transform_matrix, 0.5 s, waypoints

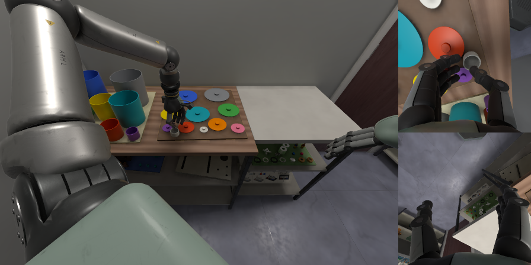R 545 -128 235, 0 0 -100, 0 100 0, 126, tips 0 -75 145, 23 74 147, 0 74 147, -23 74 147. L 466 496 73, -1 0 -100, -97 -25 1, 18, tips 0 19 145, 23 -16 146, 0 -17 147, -23 -16 146. Base. Head 40 45. Camera 117 54 561, 54 45 -71, 64 -77 0
right matrix: -1.000 0.001 -0.001 0.545 0.001 1.000 -0.002 -0.128 0.001 -0.002 -1.000 0.235; gripper: 0.126; thumb: 0.000 -0.075 0.145; index: 0.023 0.074 0.147; middle: 0.000 0.074 0.147; ring: -0.023 0.074 0.147
left matrix: 0.247 -0.969 -0.010 0.466 -0.969 -0.247 0.001 0.496 -0.004 0.010 -1.000 0.073; gripper: 0.018; thumb: 0.000 0.019 0.145; index: 0.023 -0.016 0.146; middle: 0.000 -0.017 0.147; ring: -0.023 -0.016 0.146
base: 0.000 0.000 0.000
head: 0.699 0.787

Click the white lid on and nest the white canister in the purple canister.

right matrix: -1.000 0.001 -0.001 0.545 0.001 1.000 -0.001 -0.128 0.001 -0.001 -1.000 0.235
left matrix: 0.247 -0.969 -0.011 0.466 -0.969 -0.247 0.002 0.496 -0.004 0.010 -1.000 0.073; gripper: 0.108; thumb: 0.000 0.069 0.147; index: 0.023 -0.090 0.139; middle: 0.000 -0.070 0.148; ring: -0.023 -0.090 0.138
head: 0.697 0.787
